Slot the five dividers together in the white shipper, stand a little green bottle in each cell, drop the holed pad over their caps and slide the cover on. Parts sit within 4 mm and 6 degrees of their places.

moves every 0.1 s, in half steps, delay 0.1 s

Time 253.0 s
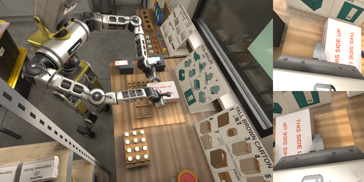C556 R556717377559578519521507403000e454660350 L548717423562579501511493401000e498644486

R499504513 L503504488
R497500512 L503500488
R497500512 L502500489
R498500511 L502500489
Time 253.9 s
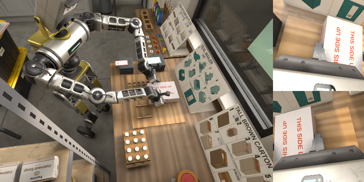C556 R555718379559578517521506402000e454661352 L549718420562579502512494401000e499646483

R498484515 L500482488
R498470515 L501468487
R498460515 L500458488
R500456516 L498456487
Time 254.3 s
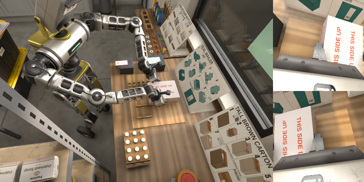C556 R555714379559579517521506402000e454660350 L549714420562579502511494401000e499644484

R500456516 L500456488
R500456516 L500454488
R500454516 L500454488e503474499
R497456517 L500454488
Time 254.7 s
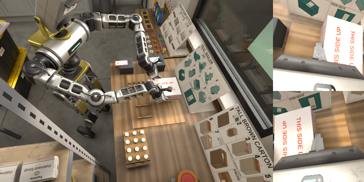C556 R555705378559579517521506402000e454656346 L549705420562579502511494401000e499640485

R497454517502500501500 L502454489498504499500
R491452515502510501500 L508450491498514499500
R483448516503522499500 L515446490498524499500
R479448515503528499500 L518446490497530501500
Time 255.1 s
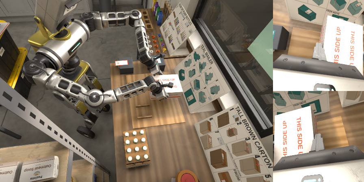C556 R554696379560579514515506401000e455652343 L551696420562579499505494400000e499635488

R479446515503530499500 L519446488496532500500
R481446516503528499500 L520446486497532498500
R479446515503528499500 L518446485498532499500
R477448514500530500500 L517444480497532501500e495472509
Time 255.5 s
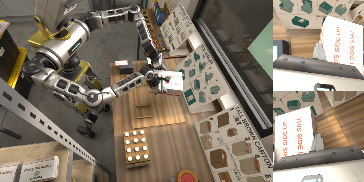C556 R550685379562579500492506400000e455648340 L555685420560579485483494402000e497631494

R479448511500530500500 L514448476497532501500
R479452504503528499500 L513452466498532499500
R478456494503528499500 L512458453498532499500
R477468484503528499500 L510466441497532501500
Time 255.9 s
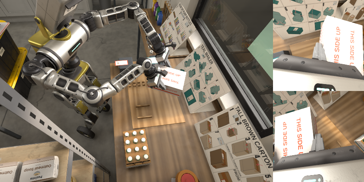C556 R545675377560579486470506405000e456643341 L559675417555579472461494408000e496626496

R478478478501528498500 L507478434497532501500
R479488473500530500500 L506488429497532501500
R479494473502530501500 L505494426498532499500
R481496474503528499500 L503496425497532498500
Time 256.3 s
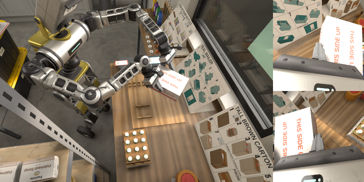C556 R540671370556579473449506414000e455641339 L562671405546579461442494419000e498626489

R481498474501528498500 L500500423497532501500
R482500473501530498500 L500500423497532501500
R483502474501528498500 L499502425497532501500
R489512479500522500500 L495512434497526501500
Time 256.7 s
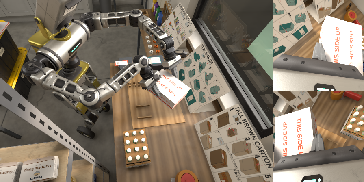C556 R535671362549578461432506427000e455641337 L565671391537579451425494434000e501629477

R493524484502516501500 L493524446497518501500
R499532495e498500496 L491532464
R502536501501502498500e498500496 L490536478
R504534505 L489538484
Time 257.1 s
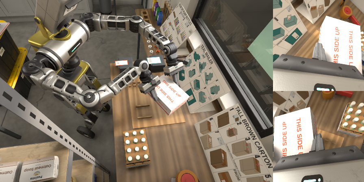C556 R533677358544579457425506434000e454642336 L565676384531579447419493442000e501633468

R505538508 L488542488500502500500
R505536508 L490540489
R505536508 L488538488
R505530508 L489530487
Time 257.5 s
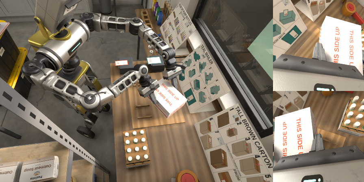C556 R533685358544579457425506435000e453645335 L565685384532579447419494442000e501637468

R505522508 L488524488
R505510510 L490514489
R505502510 L490506489
hold
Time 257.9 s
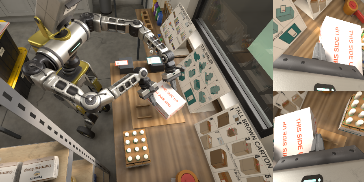C556 R533690358544579456425506435000e453648335 L565689384532579447419494442000e501639467

R505498508
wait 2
B499500499
B499500497
B500500495
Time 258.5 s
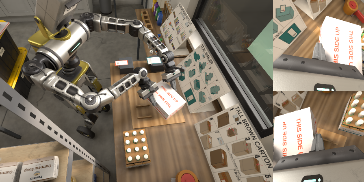C556 R532690357544579456424506435000e453648335 L565690384532579447419494442000e501639467

B501500493
B500500490
B500500488
B500500486
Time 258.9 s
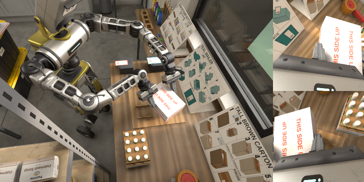C556 R531690354543579455423506437000e451648334 L564690379530579446417494444000e502639465

B500500485
B500500484
B500500484
B500500483
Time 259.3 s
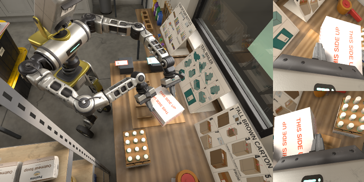C556 R527690348540579453420506440000e447648332 L562690371528579445415494448000e504639460

B500500484
B500500485
B500500486
B500500488
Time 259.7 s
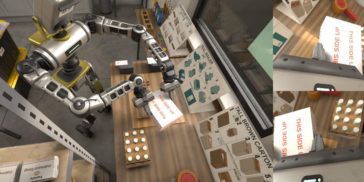C556 R524690341538579451417506444000e442648329 L559690363525579444412494452000e505639455

B500500490
B500500492
B500500494
hold
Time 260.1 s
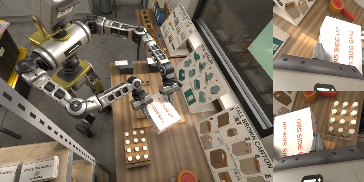C556 R521690337537579450416506447000e439648328 L557690359523579443411494455000e506639451

B500500499
B500500498
B500500495
B500500492
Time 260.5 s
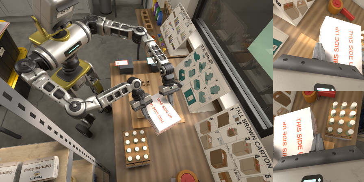C556 R521690337536579450415506447000e439648327 L557690357523579443411494456000e507639450

B500500489
B500500487
B500500486
B500500485
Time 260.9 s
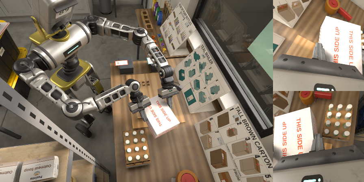C556 R518690332535579449413506450000e436648326 L555690352521579442409494459000e507639447

B500500484
B500500483
B500500483
B500500484
